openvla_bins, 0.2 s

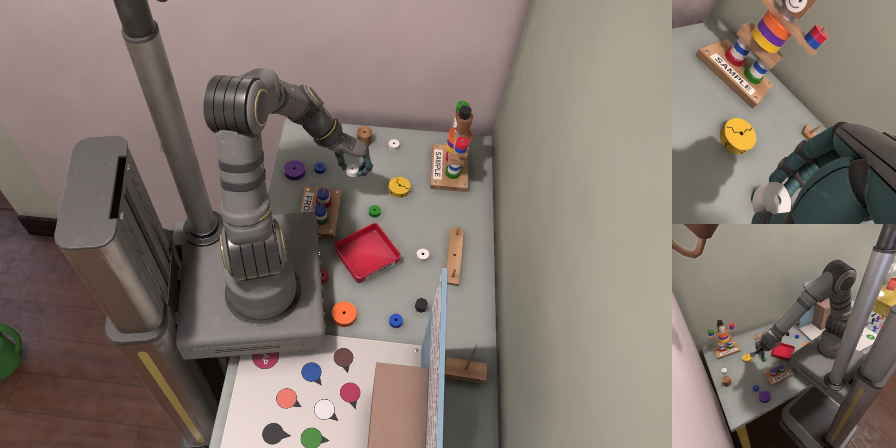R 39 -126 1409, 1 56 83, 98 18 -13, 23, tips 13 20 104, 17 56 105, 3 56 105. Base. Camera 1961, -1 -56 -83

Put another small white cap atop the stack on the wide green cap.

102 145 108 128 135 140 24 128 128 128 128 128 128 128 128 128 128 128 128
